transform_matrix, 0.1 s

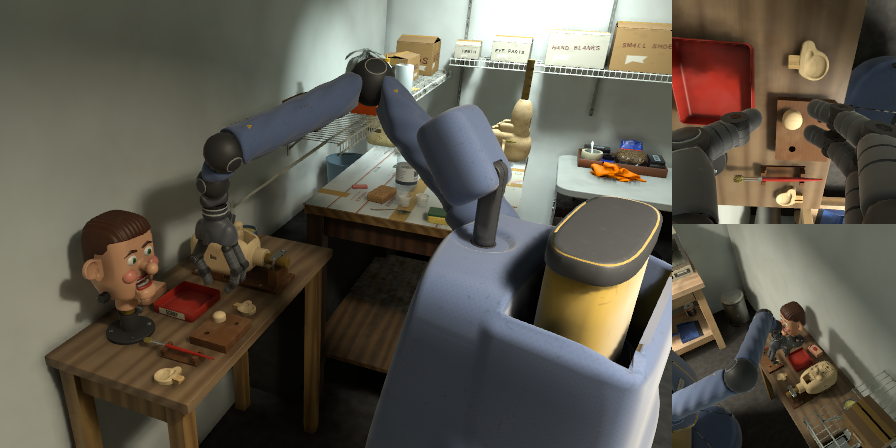R 710 32 114, 0 -1 -100, -96 -27 0, 47, tips 0 -35 177, 15 34 178, -15 34 178. Base. Camera -248 813 813, 55 -73 -41, -79 -61 3
matrix: 0.275 -0.962 0.005 0.710 -0.962 -0.275 -0.005 0.032 0.006 -0.003 -1.000 0.114; gripper: 0.047; thumb: 0.000 -0.035 0.177; index: 0.015 0.034 0.178; middle: -0.015 0.034 0.178
base: 0.000 0.000 0.000

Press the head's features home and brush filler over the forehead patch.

matrix: 0.238 -0.971 0.005 0.695 -0.971 -0.238 -0.001 0.051 0.002 -0.004 -1.000 0.091; thumb: 0.000 -0.036 0.177
